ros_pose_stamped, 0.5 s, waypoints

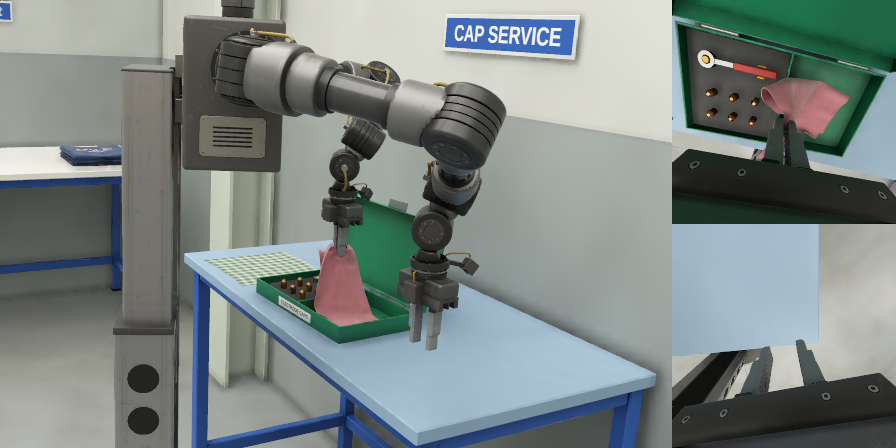R 395 -280 132, 0 0 -100, 49 -87 0, 32. L 309 234 153, 0 0 -100, 43 -90 0, 4. Base. Camera 39 -1606 659, 13 96 -23, 99 -13 5
right_pose: {position: {x: 0.3947, y: -0.2804, z: 0.1323}, orientation: {x: -0.968, y: -0.252, z: 0.000, w: 0.001}}
right_gripper: {position: 0.0323}
left_pose: {position: {x: 0.3089, y: 0.2339, z: 0.1535}, orientation: {x: 0.975, y: 0.222, z: 0.000, w: 0.001}}
left_gripper: {position: 0.0043}
base: {forward: 0.0000, left: 0.0000, turn_left: 0.000}

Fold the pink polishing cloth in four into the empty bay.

right_pose: {position: {x: 0.3948, y: -0.2807, z: 0.1321}, orientation: {x: -0.968, y: -0.252, z: 0.000, w: 0.001}}
left_pose: {position: {x: 0.3201, y: 0.2105, z: 0.0974}, orientation: {x: 0.975, y: 0.222, z: 0.000, w: 0.000}}
left_gripper: {position: 0.0000}
